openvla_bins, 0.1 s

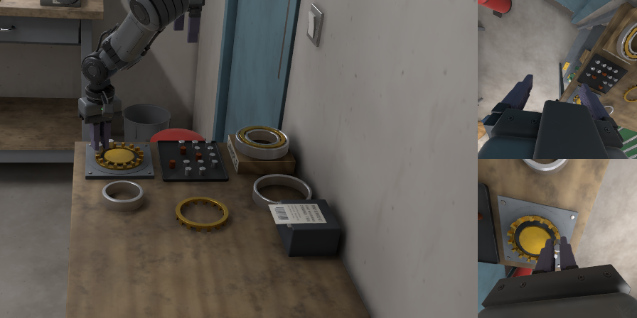R -348 -39 1680, -10 87 48, -84 18 -51, 15. L -150 -357 1880, -10 87 48, 43 47 -77, 94. Base. Camera 1726, 10 -87 -48

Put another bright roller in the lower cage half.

128 129 129 128 128 128 36 128 128 128 128 128 128 255 128 128 128
